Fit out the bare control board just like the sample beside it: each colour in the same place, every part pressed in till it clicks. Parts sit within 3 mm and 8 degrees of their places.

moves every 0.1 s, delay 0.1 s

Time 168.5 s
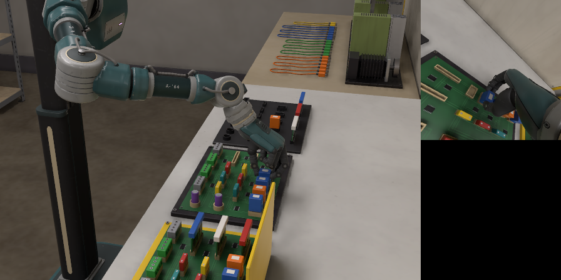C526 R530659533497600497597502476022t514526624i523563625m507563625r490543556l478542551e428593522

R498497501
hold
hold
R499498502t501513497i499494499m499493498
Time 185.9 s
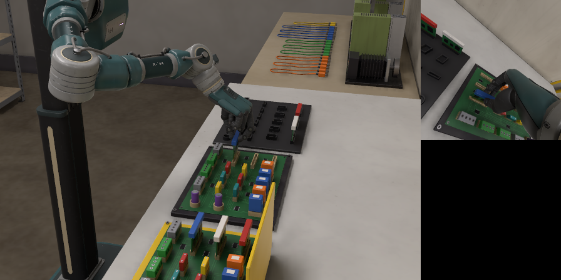C526 R514651566503600500595497470006t515534625i524554626m506555625r490543556l478542551e425592521

R499500501
R499501501
R499502501
R499502501
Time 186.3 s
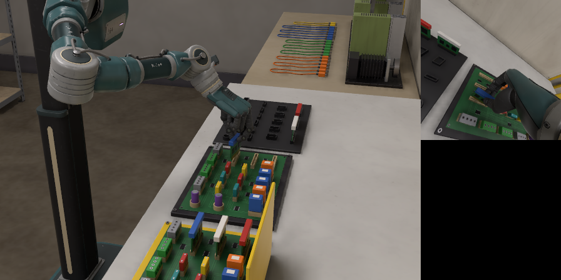C526 R514651566505600501594496466006t516534625i522555626m506555625r490543556l478542551e425593521

R500503501
R500505501
R499508502
R498511502
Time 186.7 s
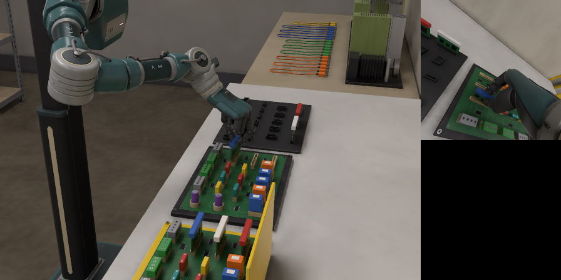C526 R514653566505600501594495466006t516534624i522555626m506555625r490543556l478542551e425594521

R498515501t503526490m500491495
R499519501t502526491i498484494m500490495
R498519501500501502500
R498514501
